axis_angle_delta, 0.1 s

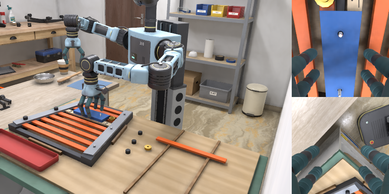R 400 -241 198, 0 0 -100, -94 34 0, 60, tips 19 -38 131, 19 38 131, -19 37 131, -19 -38 131. L 472 162 69, 0 1 -100, 90 43 0, 67, tips 19 41 131, 19 -42 131, -19 -41 131, -19 41 131. Base. Camera 903 1178 587, -54 -75 -38, -82 57 4

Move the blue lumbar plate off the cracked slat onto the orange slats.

right position: 0.0 0.0 0.0; thumb: 0.0 0.0 0.0; index: 0.0 0.0 0.1; middle: 0.0 0.0 0.0; ring: 0.0 0.0 0.0
left position: 0.0 0.0 -1.2; rotation: 0.06 -0.94 0.33 0.1; gripper: 6.7; thumb: 0.0 0.0 0.0; index: 0.0 0.0 0.0; middle: 0.0 0.0 0.0; ring: 0.0 0.0 0.0
base: 0.0 0.0 0.0
